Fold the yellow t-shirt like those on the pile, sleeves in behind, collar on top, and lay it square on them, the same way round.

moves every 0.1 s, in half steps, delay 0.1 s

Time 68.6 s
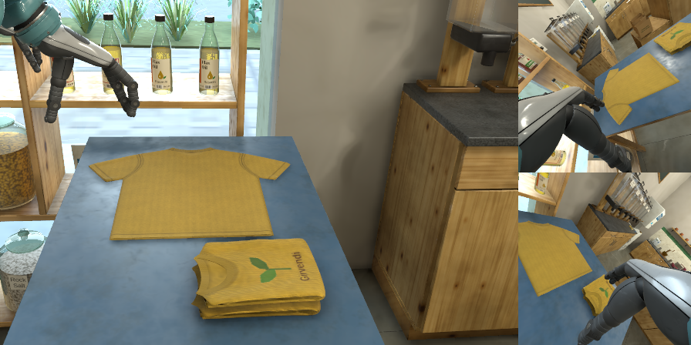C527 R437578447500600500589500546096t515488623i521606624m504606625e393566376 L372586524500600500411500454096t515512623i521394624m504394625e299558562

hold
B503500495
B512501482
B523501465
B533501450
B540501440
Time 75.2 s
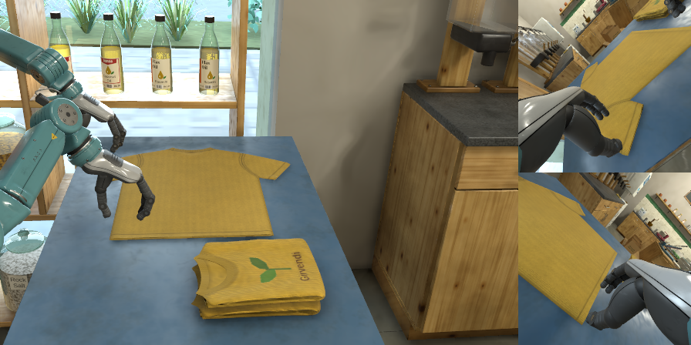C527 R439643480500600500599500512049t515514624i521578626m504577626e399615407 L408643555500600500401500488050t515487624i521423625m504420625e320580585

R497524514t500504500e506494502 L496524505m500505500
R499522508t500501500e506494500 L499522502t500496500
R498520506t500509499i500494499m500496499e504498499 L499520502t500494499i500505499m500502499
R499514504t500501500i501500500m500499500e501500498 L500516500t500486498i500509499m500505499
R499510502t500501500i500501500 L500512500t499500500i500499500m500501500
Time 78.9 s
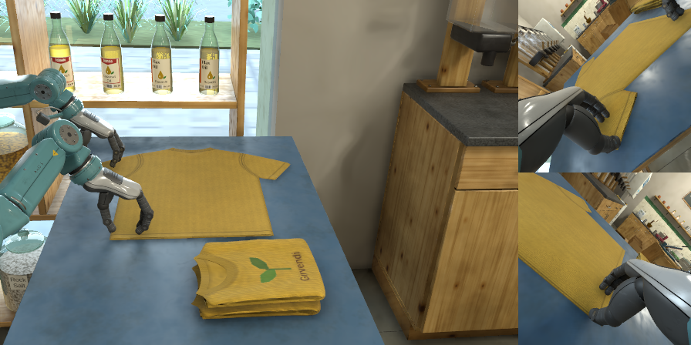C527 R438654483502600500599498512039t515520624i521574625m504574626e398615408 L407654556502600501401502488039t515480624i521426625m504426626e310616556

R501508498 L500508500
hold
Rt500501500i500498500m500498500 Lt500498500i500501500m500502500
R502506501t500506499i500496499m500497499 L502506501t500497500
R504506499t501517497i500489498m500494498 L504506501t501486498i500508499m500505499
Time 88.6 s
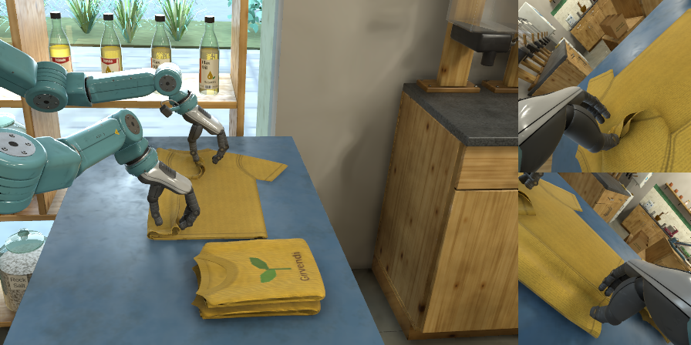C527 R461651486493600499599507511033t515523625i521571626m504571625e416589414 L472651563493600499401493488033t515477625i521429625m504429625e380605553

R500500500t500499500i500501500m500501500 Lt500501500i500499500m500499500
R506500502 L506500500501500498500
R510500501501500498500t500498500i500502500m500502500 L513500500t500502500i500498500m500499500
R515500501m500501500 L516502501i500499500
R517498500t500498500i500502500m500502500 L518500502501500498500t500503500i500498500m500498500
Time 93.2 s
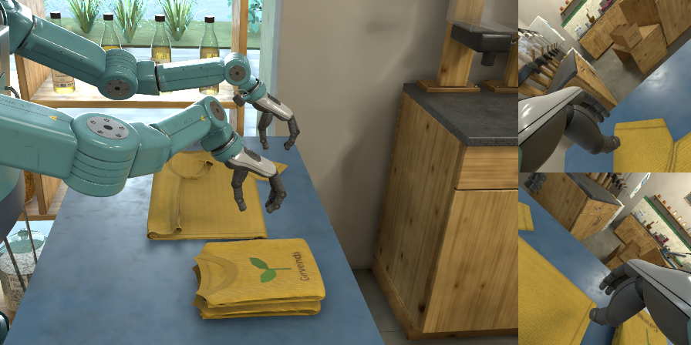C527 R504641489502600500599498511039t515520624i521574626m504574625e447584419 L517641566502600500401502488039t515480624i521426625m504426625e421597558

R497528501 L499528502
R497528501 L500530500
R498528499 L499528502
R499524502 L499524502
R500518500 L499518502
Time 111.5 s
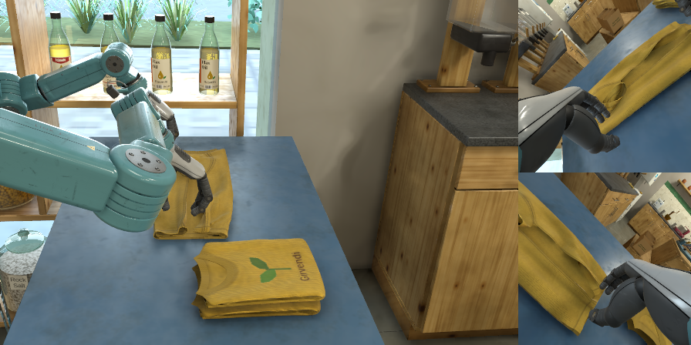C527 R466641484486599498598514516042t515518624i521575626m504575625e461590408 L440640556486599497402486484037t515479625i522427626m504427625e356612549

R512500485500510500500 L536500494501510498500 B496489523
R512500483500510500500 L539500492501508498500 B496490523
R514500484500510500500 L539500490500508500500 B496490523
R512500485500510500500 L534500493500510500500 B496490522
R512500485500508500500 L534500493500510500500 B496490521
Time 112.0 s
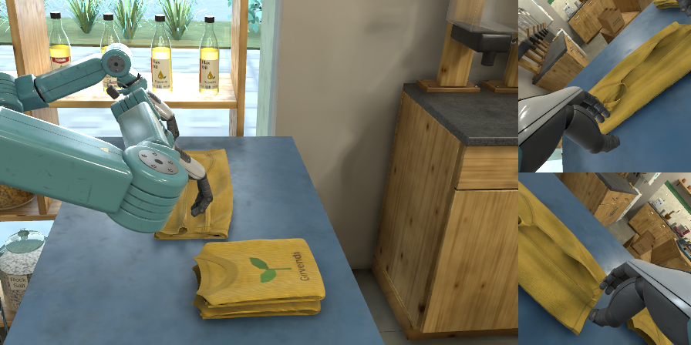C527 R466641484486599498598514516042t515518624i521575626m504575625e465591409 L440640556486599497402486484037t515479625i522427626m504427625e356609542

R513500486500508500500 L534500493500508500500 B496490520
R511500487500508500500 L532500492500508500500 B496491520
R511500487500508500500 L530498493501508498500 B496492519
R510500489500508500500 L527500495501508498500 B497492518
R510500489500508500500 L527500495500506500500 B497492517
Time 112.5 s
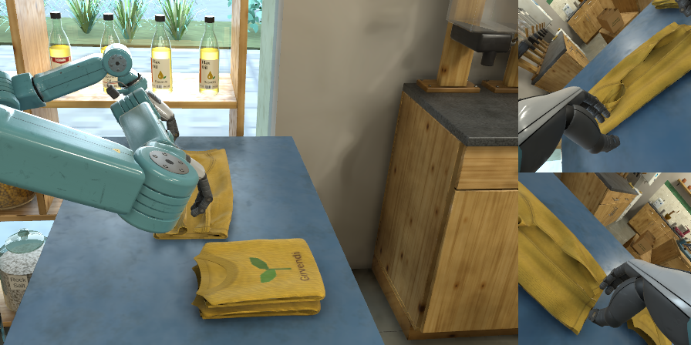C527 R466641483486599498598514516042t515518624i521575626m504575625e468591410 L440640556486599497402486484037t515479625i522427626m504427625e357606536

R508500488500506500500 L527500495500506500500 B497492516
R508500490498506499500 L525500496500506500500 B497493515
R507500492498506499500 L521500495500506500500 B497494514
R507500492500504500500 L520500496500506500500 B498495513
R505500491500504500500 L518500498500504500500 B498495511
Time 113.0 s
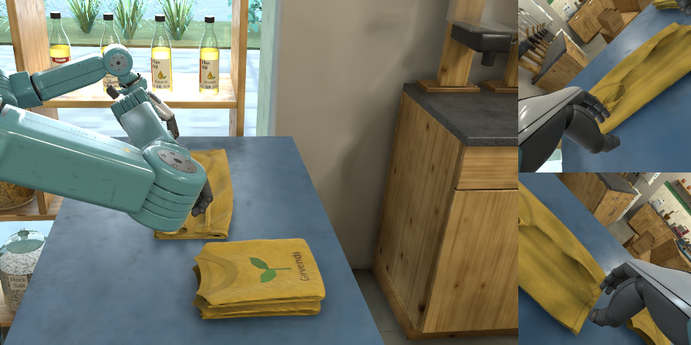C527 R466641483486599498598514516042t515518624i521575626m504575625e471591411 L440640556486599497402486484037t515479625i522427626m504427625e358603531

R505500493500504500500 L518500496500504500500 B498495510
R505500493500504500500 L514500496500504500500 B498496509
R505500493500504500500 L511500498 B499496507
R503500497 L509500499501502498500 B499497506
R505500498500502500500 L509500499 B499498505
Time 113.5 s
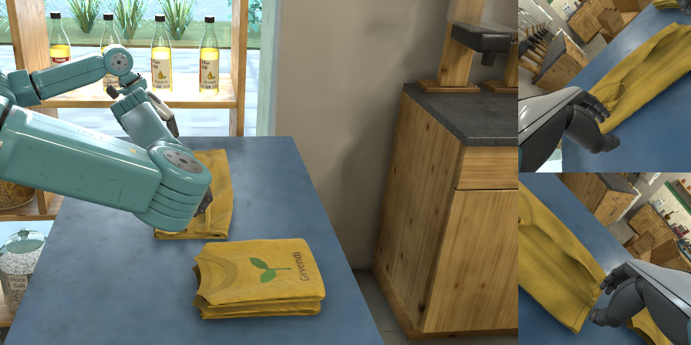C527 R466641483486599498598514516042t515518624i521575626m504575625e473592411 L440640556486599497402486484037t515479625i522427626m504427625e359601528

L504500499500502500500 B499499504
L503500499
L503500499
hold
hold
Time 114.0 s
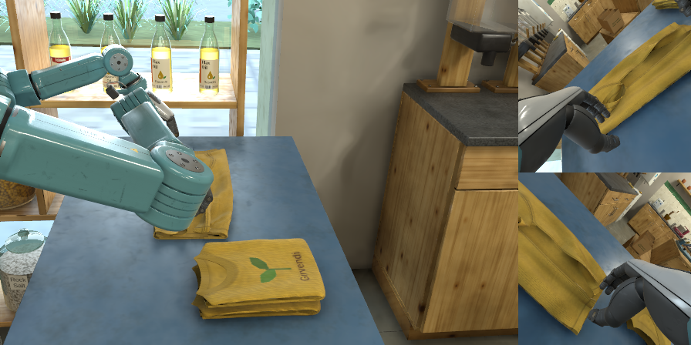C527 R466641483486599498598514516042t515518624i521575626m504575625e473592411 L441640556486599497402486484037t515479625i522427626m504427625e359601527

R500500500 L501500498t501499500i500501500m500501500
R504500501500496500500 L501500490500498500500
R510498501500490500500t500501500i500499500 L503500480501494498500
R514498503503486499500 L505498472501492498500
R514498503503484499500m500499500 L505498468501492498500t500501500i500499500
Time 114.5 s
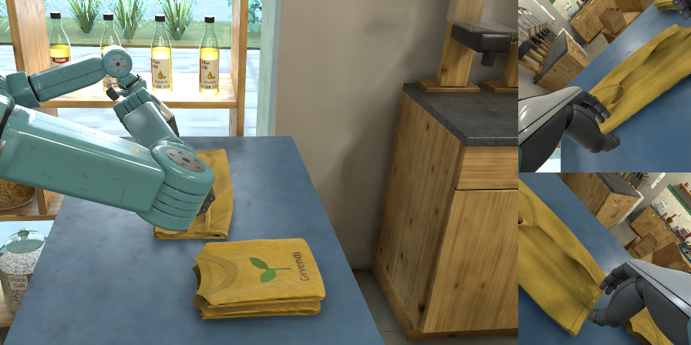C527 R468641484487599497597514521041t515519624i521575626m504575625e474591411 L441640553487599497403487481035t515478625i521428625m504428625e359602526

R516498501503482499500 L507500462500492500500
R518498504503480499500t500501500i500499500 L508500458503490499500
R520498503501478498500 L510498453503488499500e495514490
R520498503501476498500 L509498450501486498500m500499500e495508496
R520498505503474499500m500499500 L510500448501486498500e499510491
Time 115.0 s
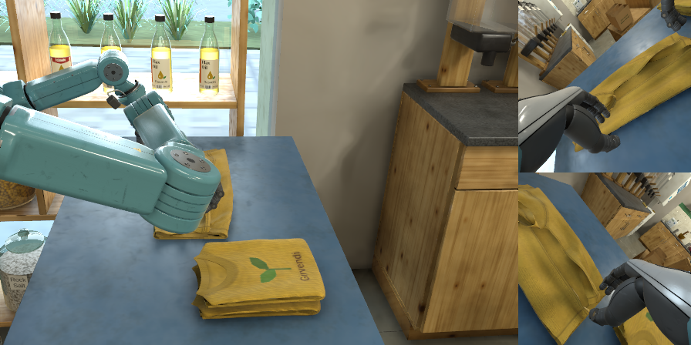C527 R472640484489599496592512538039t515520624i521574626m504574625e476589407 L443639542489599498405488472037t515479625i522427626m504428625e358606523

R520498505504472499500 L512500443501486498500
R520500503503470497500 L513500439501486498500
R518500502503468497500 L513500439501484496500
R518500504503468499500 L514502437503482497500
R518500504504466499500 L514500437503482499500
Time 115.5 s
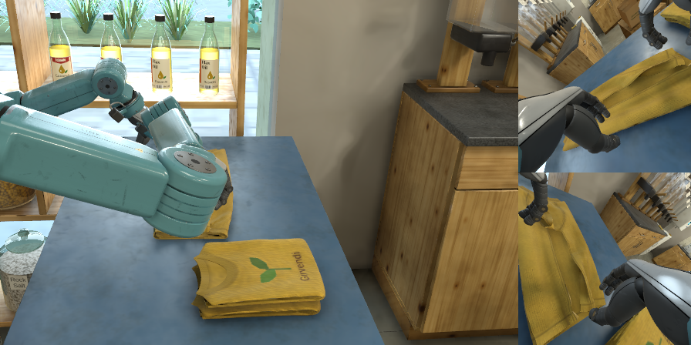C527 R477640486491600496578509562039t515520624i521574626m504573625e478587401 L446639527492600497409491458037t515479625i522427626m504427625e359610518

R518500504505466498500 L514502435501482498500
R516502501503464497500e507486479 L516502436501482496500
R514504503503464497500e507484481 L515504438503482497500
R512504502504464499500 L515504439503482499500
R510504501504464499500 L514504441501480498500e523502472
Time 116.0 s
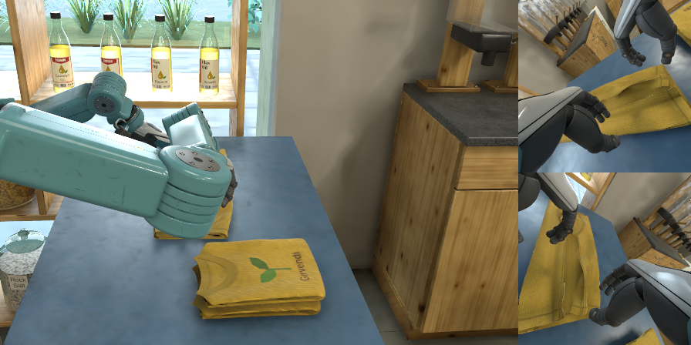C527 R482641486495600497554505584039t515520624i521574626m504573625e480584395 L451640510494600498418494444037t515479625i522427626m504427625e364614507

R510506501503464497500 L513506443501480496500e523494483
R510508501503464497500 L513506450503482497500e524490487
R506508500503464499500 L513506451503482497500e524488485
R506508500503464499500 L511510455501482498500e524488487
R506508500503466497500 L512510460501482498500e524486487
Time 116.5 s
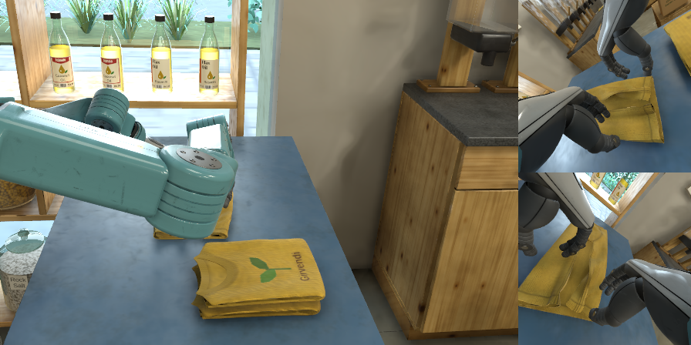C527 R484642487497600498524502597039t515520624i521574626m504573625e481582392 L454642496497600499429498430037t515479625i522427626m504427625e370613502

R506508500505468498500 L509510467501482496500e523486489
R504510499505468498500 L508510471501484496500e520486490
R502512501503468499500 L507510475501484498500e519488488
R500512500501470498500 L506512477501484498500e517490483
R502510501503472499500 L504512482503486499500e514492484
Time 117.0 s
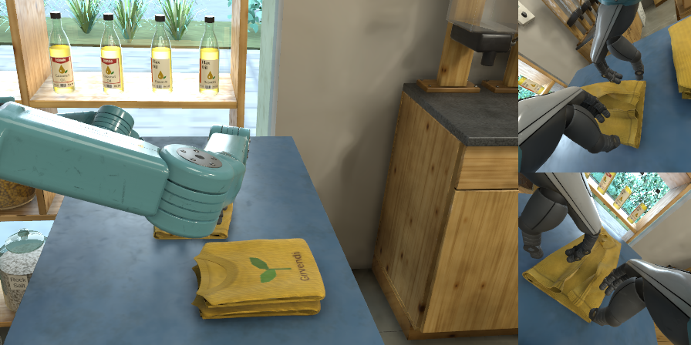C527 R485645487499600501494499600039t515520624i521574626m504573625e481582393 L457644488499600500441500419037t515479625i522427626m504427625e376609498

R500510500503476499500 L505510487503488499500e513492488
R500512500501484498500 L503510491501488498500e512494491
R501512498 L503510492501490498500e509494493
R501510498 L500512494501492498500e508494496
R500508500 L501510496e506494502
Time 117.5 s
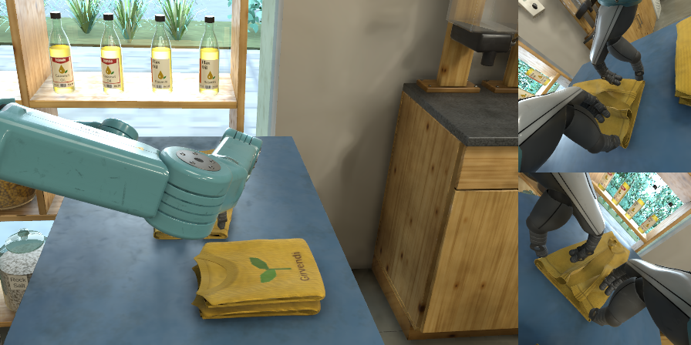C527 R485648487499600502480498598039t515520624i521574626m504573625e480584394 L458647485501600502450502413037t515479625i522427626m504427625e379607495

R500508500 L501508498e505494504
R500506500 L500506500e502494505
L500504500e503496503
hold
hold
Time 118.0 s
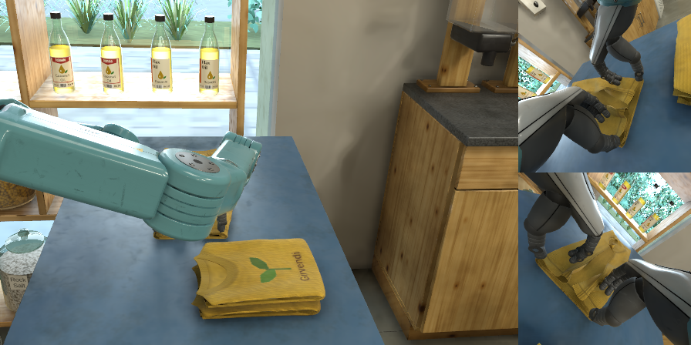C527 R485649487499600502480498598039t515520624i521574626m504573625e480584395 L458649484501600502451502413037t515479625i522427626m504427625e380606496

L500500500
hold
R500502506 L500502500
R499506510 L500506500
R497506508 L500508500
R499506502 L500506500
R500506500 L500506500
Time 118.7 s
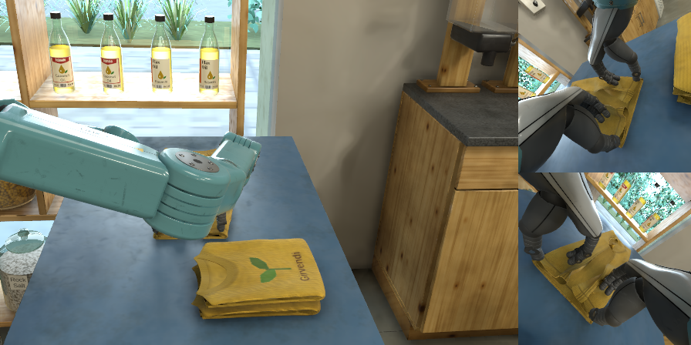C527 R485650488499600502480498598039t515520624i521574626m504573625e480585396 L458650484501600502451502413037t515479625i522427626m504427625e380606496

R500508500 L500506500
R500508500 L500506500
R500506500 L500506500
R500506500 L500508500
R500508500 L500508500
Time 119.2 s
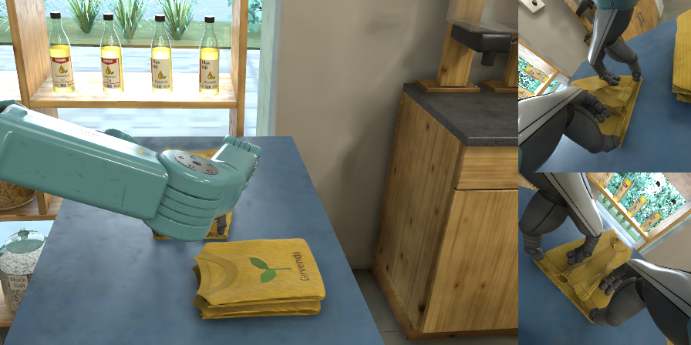C527 R485652488500600502480498598039t515520624i521574626m504573625e479586396 L458652484501600502451502413037t515479625i522427626m504427625e379606496

R500508500 L500506500
R500506500
R500506500 L500502500
L500504500
R500504500 L500504500
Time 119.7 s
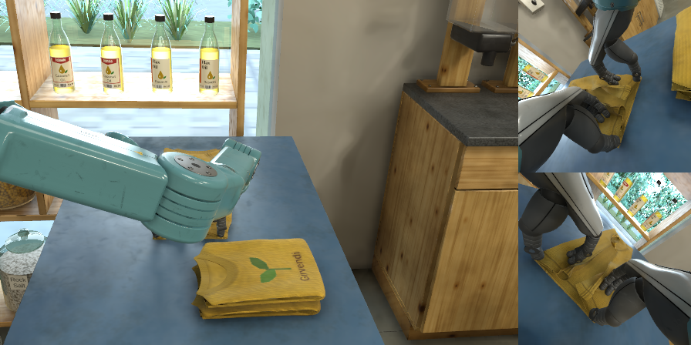C527 R485653488500600502480498598038t515520624i521574626m504573625e479587397 L458653484501600502451502413037t515479625i522427626m504427625e379607495

R500506500t500503500i500497500m500498500 L500504500t500499500i500501500
R499506502t501510499i500493499m500497499 L502504501t500493499i499505499m500503499
Rt502521495i500487497m500493498 L503504503t501485497i499510498m500505499
R501506504t503532490i499480494m500489497 L502504505t502474493i499516496m500509498
Rt503529488i499481493m500488496 L502504505t503469488i499520494m500512497
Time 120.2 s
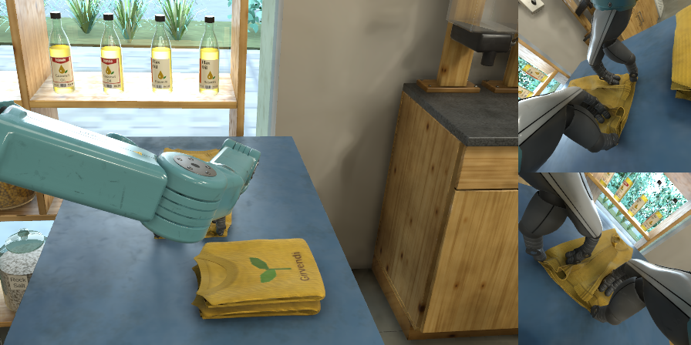C527 R485654489500600502480498598024t515529623i521566624m504569624e479587397 L458654484501600502451502413027t515473624i521432625m504429625e379607495

R499502504t502518492i500486495m500491497 L502504505t503476490i500517495m500511497
R499502504t501512495i500488496m500494499 Lt502486494
R501504504 L501504503t501487495i500512496m500505499
R499506504t501515494i499485495m500493499 L502506505t501488495i499512496m500505499
R499506504t501514495i499486496 Lt501489496i499511497m500504500
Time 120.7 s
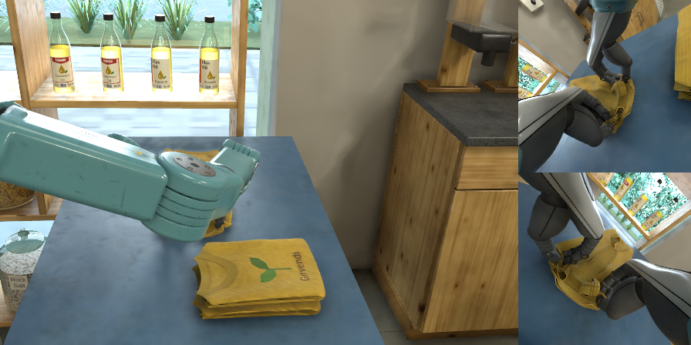C527 R485654490500600502480498598002t517543620i521559623m504560623e478587398 L458654485501600502451502413001t517456620i521441623m504440622e379607495

R501506504t502517492i499484494m501493498 L502506505t501487495i499512496m500505499
R501506504t502518492i499484494m501492498 L502506507i499512496
R500508506t502520491i500482493m501492497 L502506507t501482492i499514494m500506498
Rt502523489i500480492m500491496 L502506507t502477489i499518492m501507497
R499506504t502524488i499480491m500491496 L502506507t503476488i499519492m501508497
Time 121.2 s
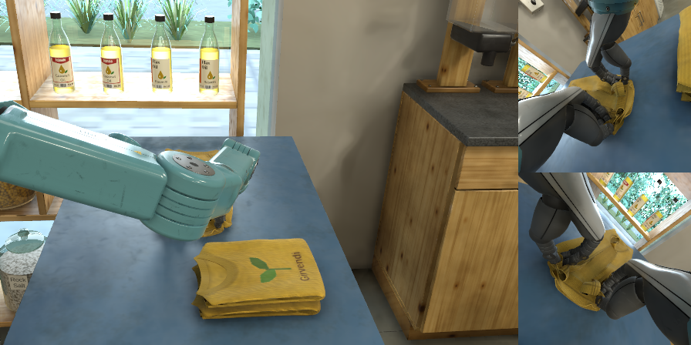C527 R485654491500600502480497598000t517542621i521558624m505558624e478587399 L459654486502600502451503413000t517457621i521442624m504443623e379607495

R497508503t502525488i497480491m500490496 L502508507
R498508506 L502508507t503475487i501521491m500508497
Rt502525487i499479490
R499506502t502526487i498478490m501489495
Lt505474487m501508497
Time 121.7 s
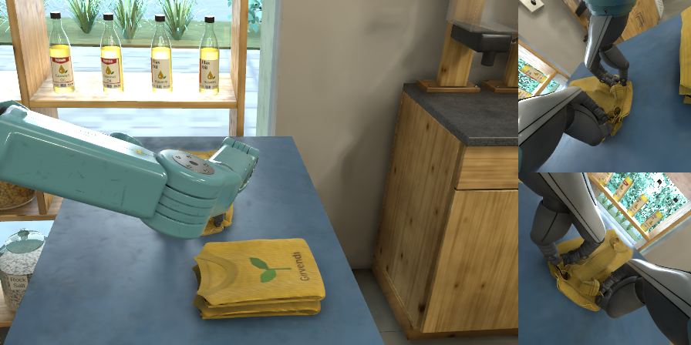C527 R484654492500600502480497598000t517543621i520558625m504557624e478587400 L460654487502600502451503413000t514457621i516442624m504444623e380606496

Li504521491
L499506504
R498508499i497477490m500489495 Lt505473486i504522490
Rt502527486 Lm501508496
Ri497477489 L499508502
Rm500488495 Li503522490
L499508502
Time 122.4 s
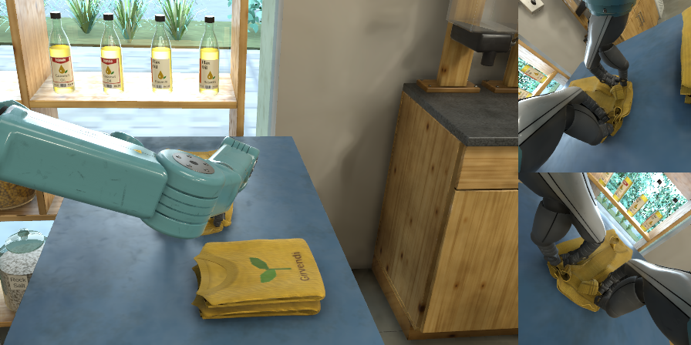C527 R484654492500600503480497598000t518542622i522557625m505557625e478587400 L460654487502600502451503413000t515457622i517442624m505445624e380606496

Ri498477489 Lm500509496
Rt502528485
Rm500488494 Li499523490
Rt502529485
hold
Lt502472485
Ri497476489 Li498523489
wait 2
Lm500507497
R501508498i498476488 L499506502
R500502500 L499502502
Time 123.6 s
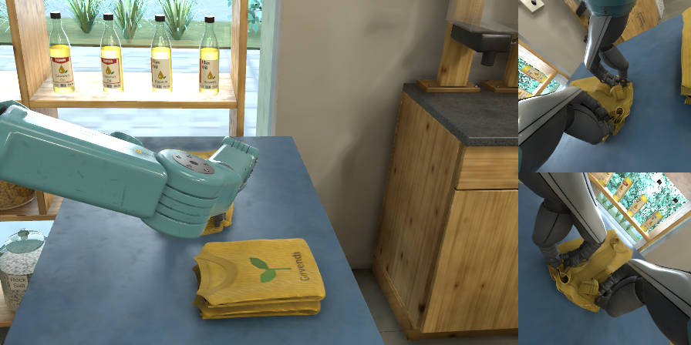C527 R484654492500600503480497598000t517542622i522557626m503556625e478587400 L460654487502600502451503413000t517457622i520443625m504448623e380606496

R502496501 L499496504e505490510
R503490503 L498490506499500502500e507484517
R502482507 L499482508e507484517
R499476508 L499476508t503471485e505484517
R499472508 L499472510e506480519
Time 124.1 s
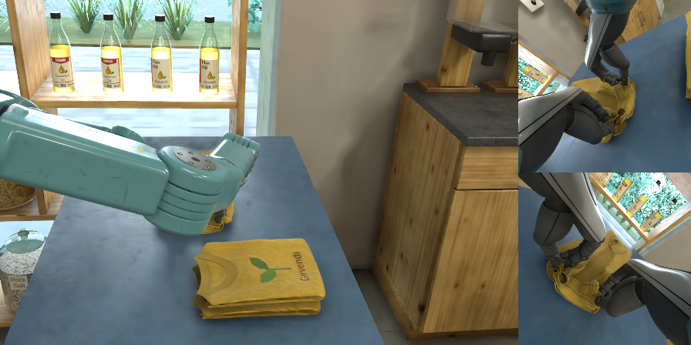C527 R484651493500600502480498598000t517542622i520557626m503556625e478586401 L459651488501600502451502413000t517457622i520443625m504449623e380604498

R500470511498500499500 L500472513499500502500i499524489e507476523
R501470515 L501470515m501507497e509470529
R500470517 L500468519497500501500i499525488e508468530
R500468519 L498468518t502471484m500506497e506466532
R500468519 L497470520e507464530
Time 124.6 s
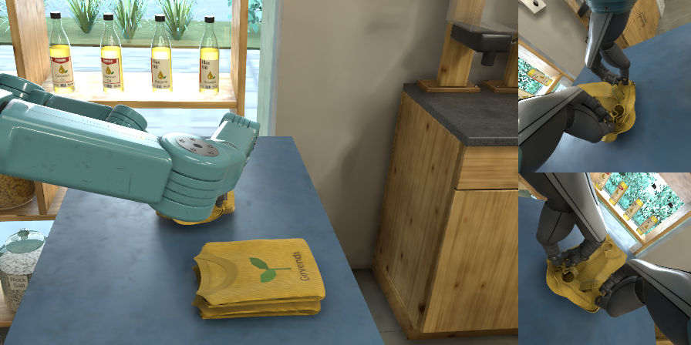C527 R485643496500600501480499598000t517542622i520557626m503556625e479583403 L459643492500600501451501413000t518456622i521442626m505450623e382597505

R501470522498500499500 L499470521499500502500t502471484e505464529
R501472522 L499472521i499526488e503464527
R499474521 L499474521e502464526
R500476519 L498476518e500470523
R500480517 L498480518e500476519
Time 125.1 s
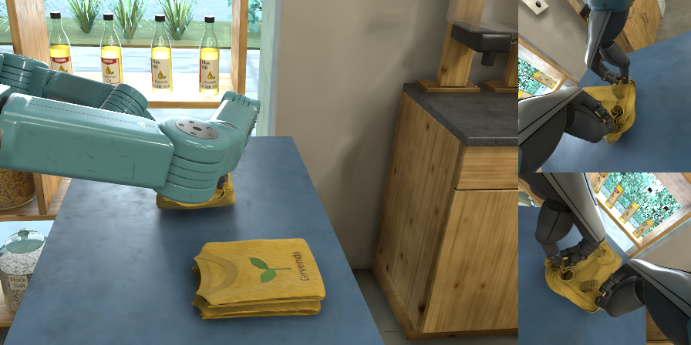C527 R485635502500600500480500598000t517542622i520557626m503556625e479579408 L459635498500600501451500413000t518456623i522442626m504451622e383588513

R501484515 L499484516497500501500t502470484m501505497e499480515
R500488511498500499500 L500488511e499482510
L500494506
Rt503530485 L499498502
hold
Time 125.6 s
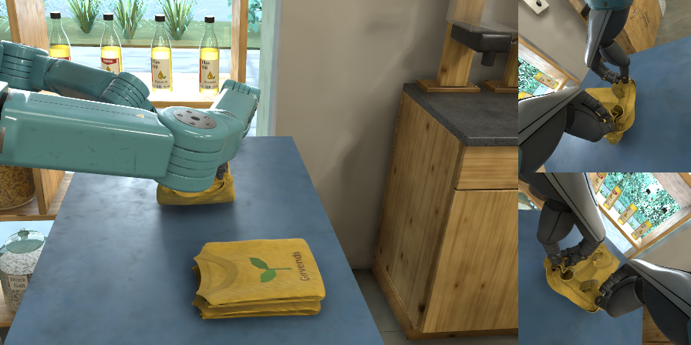C527 R484632505500600500480500598000t517542622i520557626m503556625e478577412 L458632501499600499451499413000t518456623i522442626m504451622e383583516

hold
R500500500t503530484i499475488m501487494
hold
B503504500
B511513500
Ri498474488 B520524500
B527534500
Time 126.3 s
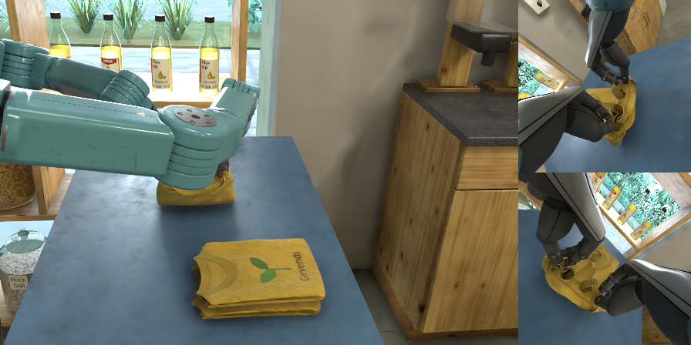C527 R484632509500600500480500598000t517542623i522557626m502555626e478577415 L458632504499600500451499413000t518456623i522442626m504451622e383583519

B533542500
Rt503531483i499474487m503487493 B536546499
B538547499
B537546500
B533542500
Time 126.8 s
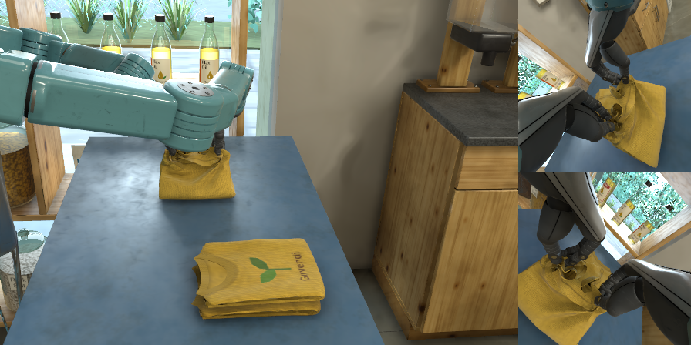C527 R481632539500600500480500598000t518542623i521557626m505555626e475577443 L455632535499600499451499413000t518456623i522442626m504451622e380583548

B528535499
B521526499
B513516500
hold
hold
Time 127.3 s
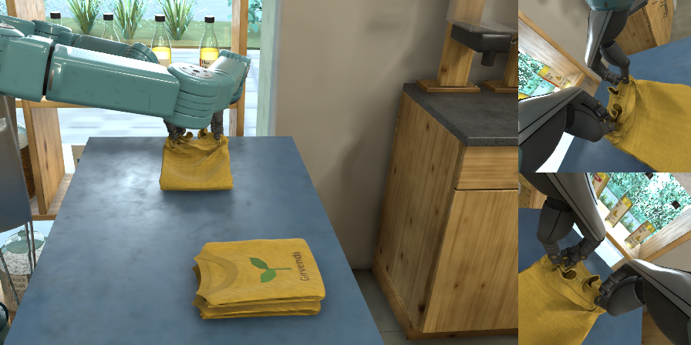C527 R479632559500600499480501598000t518542623i521557626m505555626e473577465 L453632555499600499451499413000t518456623i522442626m504451622e378583570

hold
hold
hold
hold
hold
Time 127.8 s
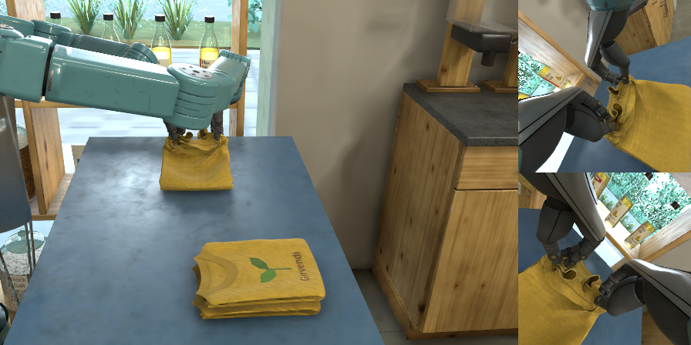C527 R479632558500600500480501598000t518542623i521557626m505555626e473577465 L453632554499600499451499413000t518456623i522442626m504451622e378583570

R500502506 L500502506
R500506513 L498506512497500501500
R498508518499502497500 L498510518
R497510522 L497510520497498501500
R498512525501504498500 L496512524497498501500
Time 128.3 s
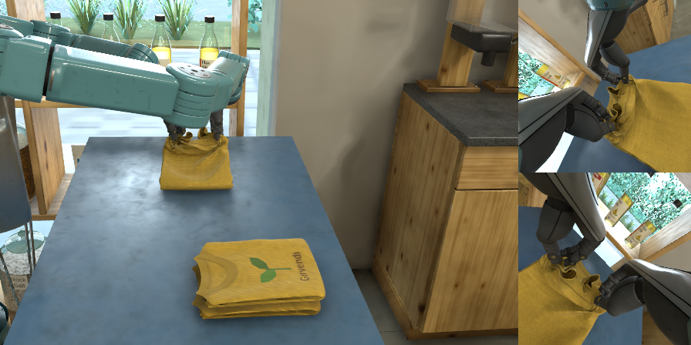C527 R479633561501600499481501598000t518542623i521557626m505555626e472577468 L453633557499600498451498413000t518456623i522442626m504451622e377583571

R497514527501504498500 L497514527495498502500
R496516528 L496516528
R496516530499502496500 L496516530495500502500
R496518530499504496500 L496518530495498502500
R496518530499504496500 L496520530495498502500
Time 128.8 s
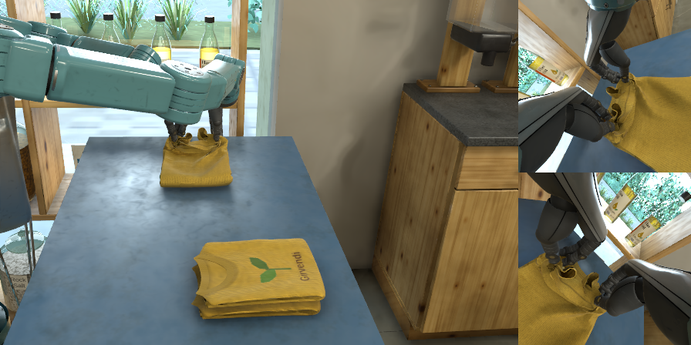C527 R478637568503600499483502599000t518542623i521557626m505555626e468579475 L452637564497600494452493413000t518456623i522442626m504451622e374584574

R496520528499504497500 L497520527
R499520527499504497500 L495520526497498503500
R498520523499504496500 L496518524495498502500
R499518521 L497518522
R498516518501502498500 L498516518497498501500
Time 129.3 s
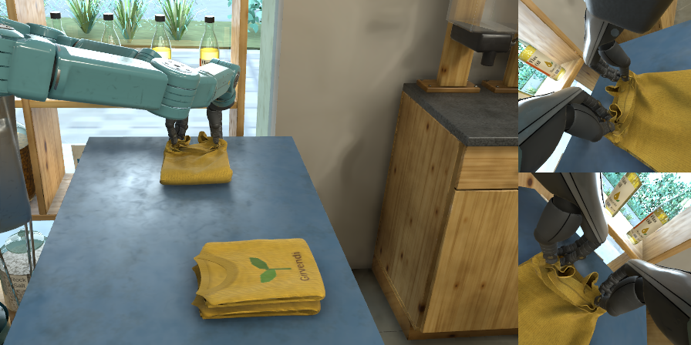C527 R478643575506600498487503599000t518542623i521557626m505555626e462580484 L451642571495599490454489412000t518456623i522442626m504451622e372586575

R497514516501502498500 L499514515497498501500
R500512513 L499512510497500501500
R501510509499502497500 L499510508497500501500
L500506506
hold
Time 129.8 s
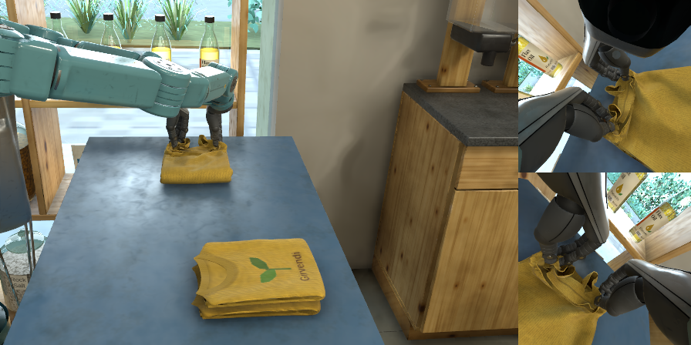C527 R478646578508600497489504599000t518542623i521557626m506555626e457581490 L451646574494599488455486412000t518456623i522442626m504451622e371587576

hold
hold
R499500502
hold
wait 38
R499500502504498501500 L499500502503500499500
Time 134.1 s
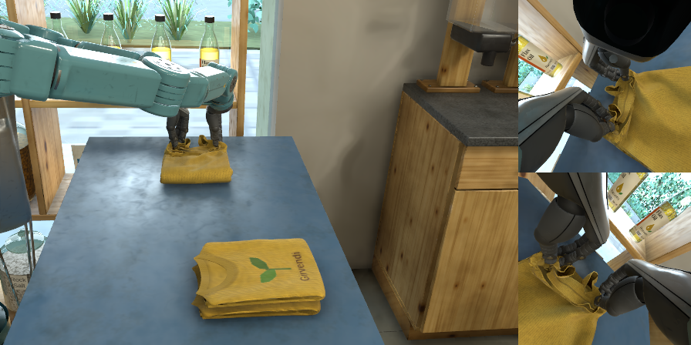C527 R478646579508600497489504599000t518542623i521557626m506555626e457581490 L451646574494599488455486412000t518456623i522442626m504451622e371587575

R501500504508496503500t501526488i499478490m499490495 L501500504505502498500t501476488i497522490m500503498
R500500506508496503500t499510496i499490495m499497497 L502500507508502496500t498492496i498511496m500497501
R500500506508496503500t498497501i501499499m499501499 L502500507508502496500t496505501i497502499m500493503
R497500508508496503500t499490501i503505499m500507499 L500500506508502496500t497513502i496495500m500487503
R500502506508496503500t498492502i502502500m500503500 L501500504506500496500t498510502i498499499m500492502
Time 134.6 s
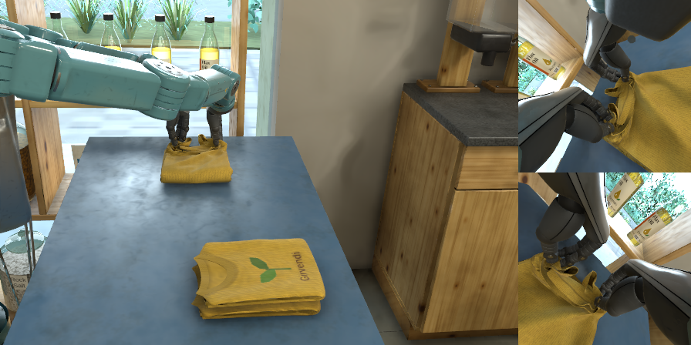C527 R477646580506600504485497599003t516540624i520557625m504557625e457583490 L451646576496600493453492412000t516458623i522443626m504446624e370588576

R500500506508496503500t499489500i501507500m500508500 L502500505506500496500t499512501i499493500m500491501
R500500506508496503500t500496500i500503500m500503500 L502500505508502496500t500503500i500498500m500498500
R500500506509496503500t500494500i500506500m500506500 L502500505508502496500t500506500i500493500m500494500
R498502506509496503500t500498500i500503500m500502500 L502500507508502496500t500501500i500498500m500499500e499494504
R498502506508496503500t500495500i500506500m500505500 L502500507508502496500t500506500i500494500m500494500
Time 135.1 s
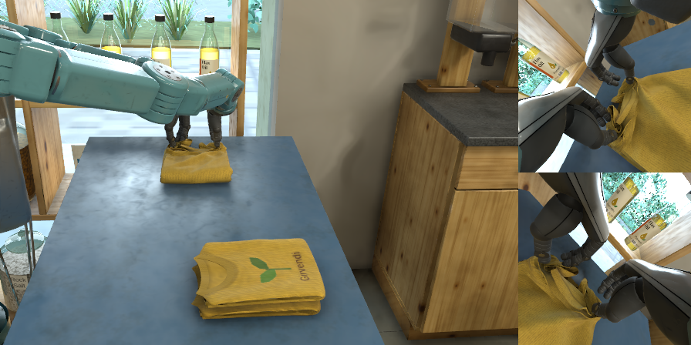C527 R477646582503599511482489598022t515529624i521565625m504565625e456584490 L452646577500600499452499412020t515471624i521436625m504435625e369588576

R500500506508494503500t500498500i500502500m500502500 L502498505508502496500t500502500i500498500m500498500
R500500506508494503500t500494500i500505500m500506500 L502500505506500496500t500507500i500494500m500494500
R498500506508496503500 L502500505506500496500
R499500504
hold
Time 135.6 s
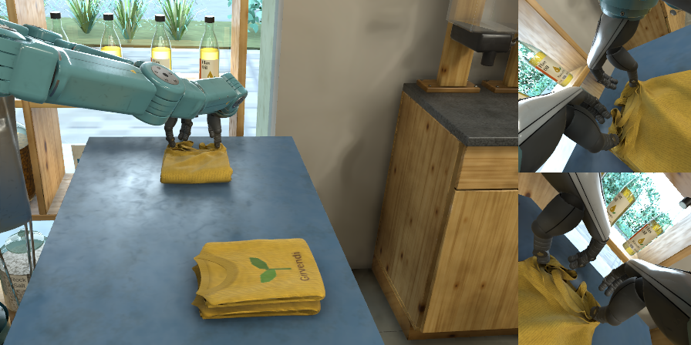C527 R477646584500598518478482596034t515522624i522571625m504572625e454585491 L452646579503600506451507413034t515477624i521429625m504429626e369588577

hold
hold
R502496501t500499500i500501500m500501500 L499496502i500499500m500499500
R502492501t500498500i500502500 L501492504t500502500i500498500m500498500
R501488503 L501488504
R502486501i500502500m500501500 L501486504i500498500m500498500
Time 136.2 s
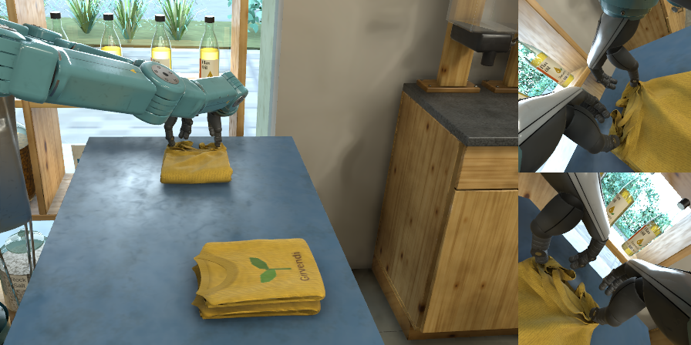C527 R477645584500598518478482596037t515521624i522573625m504573625e454585492 L452645579503600506451507413037t515479624i521427625m504427626e369587577

R503482499m500501500 L501484503500498500500
R503480497t500498500m500502500 L502482501502494501500t501502500
R502480494i500501500 L501480496503492499500i500499500
R504480489497498501500 L500480494503490499500
R505482485 L500482487500490500500
